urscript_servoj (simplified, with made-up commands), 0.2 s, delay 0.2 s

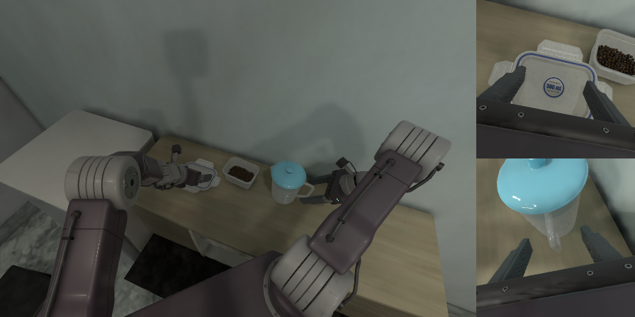R joints 69 58 98 52 53 29, 335 -449 90, 52 42 -74, 62 -78 0, 80. L joints -23 60 89 114 15 47, 568 -99 97, 45 -45 -77, -71 -70 -1, 94. Torso joints 777. Camera 13 -34 820, 59 -25 -76, -39 -92 0
right: servoj([1.2122, 1.0136, 1.7091, 0.9114, 0.9318, 0.5014])
right: rq_move(70)
left: servoj([-0.4031, 1.0403, 1.5534, 1.9958, 0.2670, 0.8228])
left: rq_move(37)
set_torso([0.777])

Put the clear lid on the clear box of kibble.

right: servoj([1.2157, 0.8454, 1.7534, 0.8461, 1.0199, 0.6192])
right: rq_move(0)
left: servoj([-0.4699, 1.0410, 1.4655, 1.6674, 0.2463, 1.1685])
left: rq_move(26)
